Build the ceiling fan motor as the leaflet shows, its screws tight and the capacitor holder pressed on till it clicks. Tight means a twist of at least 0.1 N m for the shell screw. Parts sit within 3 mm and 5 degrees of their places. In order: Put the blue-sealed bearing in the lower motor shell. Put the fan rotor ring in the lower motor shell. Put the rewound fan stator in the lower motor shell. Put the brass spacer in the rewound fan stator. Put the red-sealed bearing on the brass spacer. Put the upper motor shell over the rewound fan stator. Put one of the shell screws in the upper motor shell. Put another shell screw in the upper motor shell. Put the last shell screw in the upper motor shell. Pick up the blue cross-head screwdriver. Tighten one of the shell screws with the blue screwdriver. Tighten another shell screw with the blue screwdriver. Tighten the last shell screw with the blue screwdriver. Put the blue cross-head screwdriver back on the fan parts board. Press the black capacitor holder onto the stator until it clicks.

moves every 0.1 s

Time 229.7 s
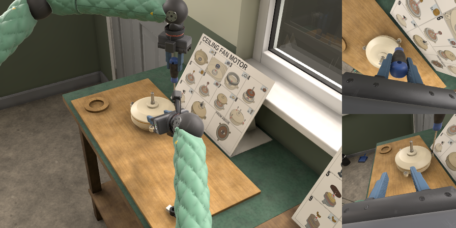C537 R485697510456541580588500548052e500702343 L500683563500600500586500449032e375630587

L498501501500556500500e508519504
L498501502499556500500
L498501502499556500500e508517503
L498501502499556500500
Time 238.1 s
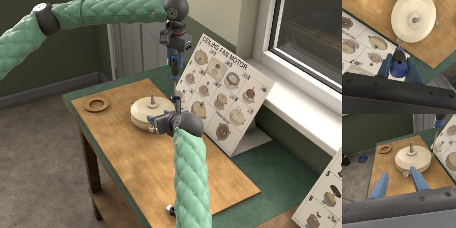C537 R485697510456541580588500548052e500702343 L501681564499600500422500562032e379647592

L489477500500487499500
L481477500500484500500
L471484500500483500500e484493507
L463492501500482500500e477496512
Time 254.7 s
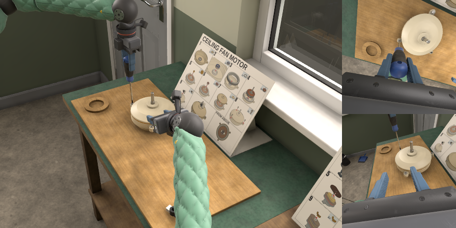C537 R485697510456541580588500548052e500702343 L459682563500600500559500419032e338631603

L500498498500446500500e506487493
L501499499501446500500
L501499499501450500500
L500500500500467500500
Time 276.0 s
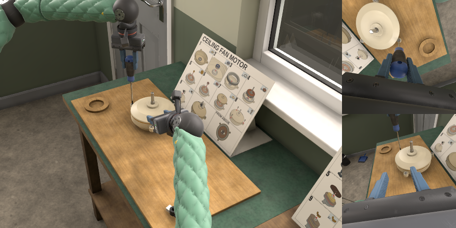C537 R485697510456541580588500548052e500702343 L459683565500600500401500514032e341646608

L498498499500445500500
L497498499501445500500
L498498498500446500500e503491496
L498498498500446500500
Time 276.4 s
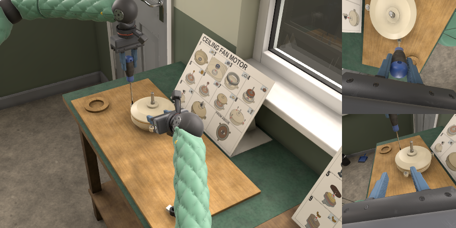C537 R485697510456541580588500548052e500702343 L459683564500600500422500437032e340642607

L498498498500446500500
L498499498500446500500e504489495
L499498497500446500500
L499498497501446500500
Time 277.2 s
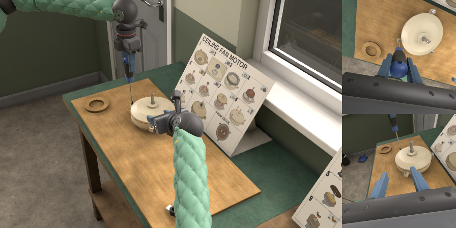C537 R485697510456541580588500548052e500702343 L458683563500600500567500426032e338631603

L500498498501446500500
L501498499501446500500e507487492
L501498499500450500500
L500500500500467500500
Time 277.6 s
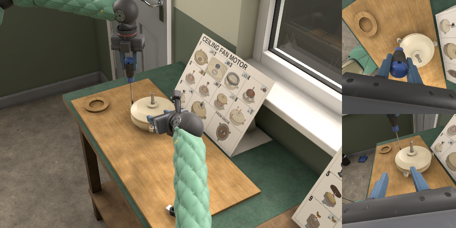C537 R485697510456541580588500548052e500702343 L459683563500600500600500495032e338625600

L499502500500492500500
L498502500500520500500
L498501500500543500500e508514505
L497501500500553500500
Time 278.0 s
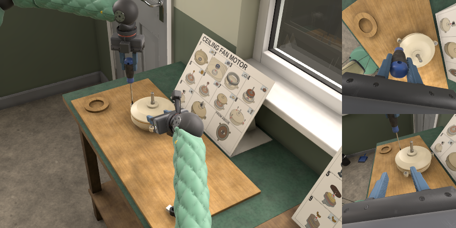C537 R485697510456541580588500548052e500702343 L459684563500600500597500474032e338627601

L497501501500555500500e507517506
L497501501500556500500
L498501501500555500500e507517506
L498501501500555500500
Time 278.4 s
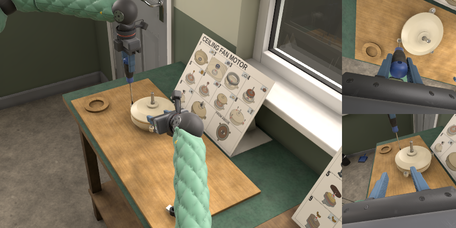C537 R485697510456541580588500548052e500702343 L458684563500600500549500413032e338633604

L498501502500555500500e507516505
L499501502500555500500
L499501502500556500500e508515504
L499501501500555500500
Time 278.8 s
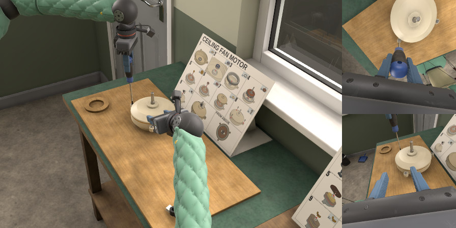C537 R485697510456541580588500548052e500702343 L458684564500600500472500404032e339638606

L499501501500555500500e507516504
L500501501500555500500
L501501501500555500500e509513502
L501501501500555500500
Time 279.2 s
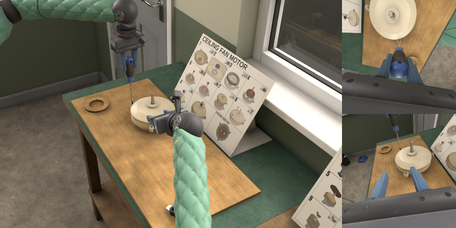C537 R485697510456541580588500548052e500702343 L459684564500600500411500454032e340643607

L501501500500554500500e509513502
L501501500500554500500
L501501499500556500500e510512501
L500501499500556500500
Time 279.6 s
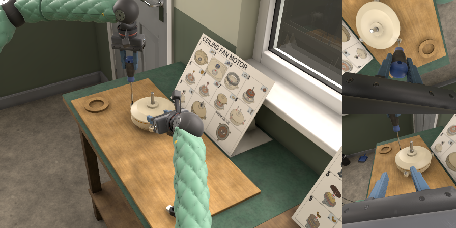C537 R485697510456541580588500548052e500702343 L460684564500600500405500530032e342647608

L500501499500553500500
L500501499500534500500
L499501499500515500500
Le504501499
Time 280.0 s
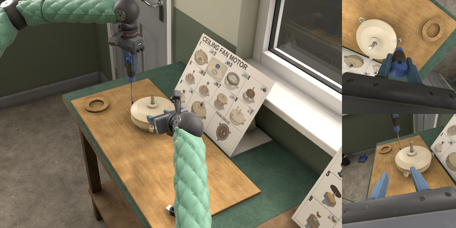C537 R485697510456541580588500548052e500702343 L460684564500600500429500571032e343650609

hold
hold
R496495492501499500503 L499501500500496500500
R491490483503497501500 L499499500500490500500
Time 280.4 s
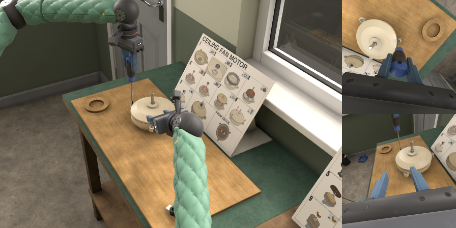C537 R485697510456540580588500548052e499703342 L460684564500600500429500570032e343649609

R485483472505495503500 L499496499500492500500
R480478462506493504500 L499493499500494500500
R479476458507492505500 L498492499500482500500
R479476459507491505500 L497495500500467500500e503495498
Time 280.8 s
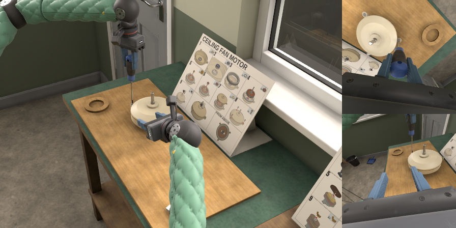C537 R477689495447531579583500556055e495707331 L460682564500600500416500555032e343648608

R483482468505493504500 L498498500500459500500e503492497
R489488479504495502500 L498497500500461500500
R494493489 L499489499497472499500
L499481496493484497500
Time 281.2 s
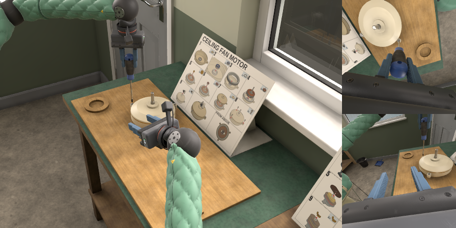C537 R473684485440525576579499562055e492709324 L459681564500600499400500508032e341645608

L499478487490490496500
R498498500 L499481478487490496500
L499487468486489495500
L499496462486488495500e499506502
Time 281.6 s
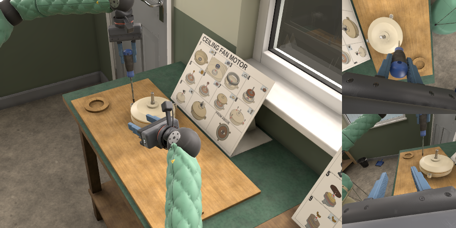C537 R472683485440524576578499562055e492709324 L459673555508598482401506488032e339646609

L499501457485488495500
L499503455485488495500
L499503455485489496500
L499503454485489495500
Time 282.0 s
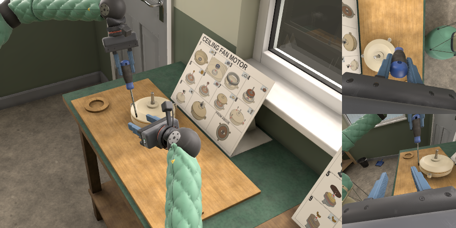C537 R472683485440524576578499562055e492709324 L460674537519591464405508469032e337649610

L499503454485488495500e500510503
L499502456485488495500e500508502
L499502455485488495500e502509502
L499504455485488495500e504509501
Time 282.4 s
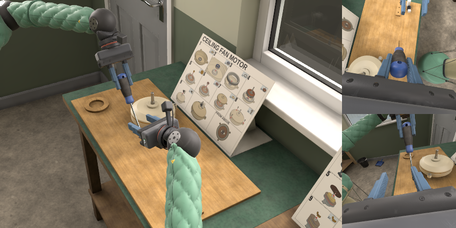C537 R472683485440524576578499562055e492709324 L460676520531582452412506453032e336652611

L499506456486488495500
L499509460487489495500
L499514473491493496500
L499517486495497498500
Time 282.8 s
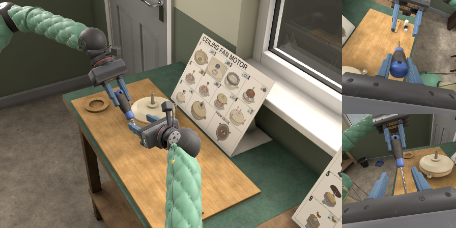C537 R473683484440524576578499562055e492709324 L460679502545569443421501438032e337654612

L499511496
hold
hold
hold
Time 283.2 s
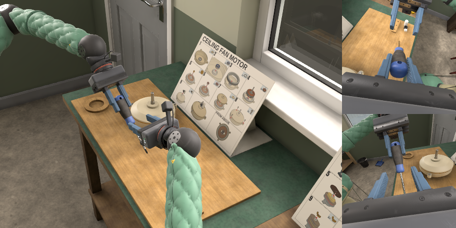C537 R472683485440524576578499562055e492709324 L460684500546567442422500437032e337656612

hold
hold
L499499501
hold
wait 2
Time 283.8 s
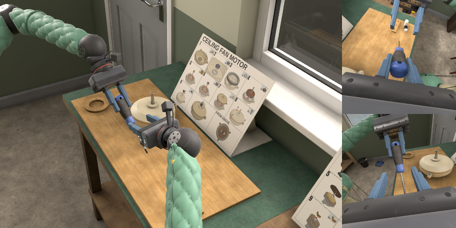C537 R473683485440524576578499562055e492709324 L460684501546567442422500437032e337656612

R494500506
R489502512
R485504518499500500500e507502517
R483505520e508500521
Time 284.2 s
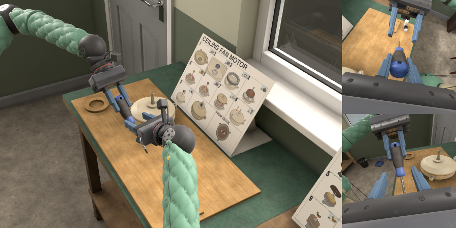C537 R468685490440525576578500562055e493709328 L460684501546567442422500437032e337656612

R482505520e508500523
R484505518
R487503515500500499500
R489503512
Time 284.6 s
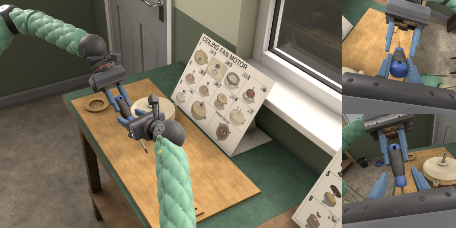C537 R462687498440526576578499562055e496709335 L460684501546567442422500438032e337656612

R493502507500500500500
hold
L499499499
R499498499500500500460
R499498500500500500460
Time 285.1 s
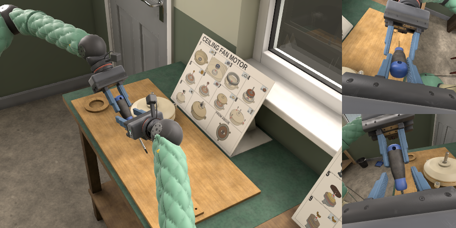C537 R461688499440525576578500562055e497709337 L460684501546567442422500437032e337656612

R499498500500500500460
R499499500500500500460
hold
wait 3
L499498500500500500520
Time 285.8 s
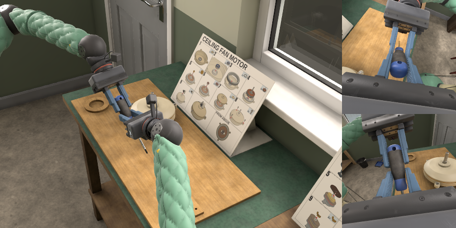C537 R461688499440525576578500562030e497709337 L460684501546567442422500437032e337656612

hold
hold
hold
hold
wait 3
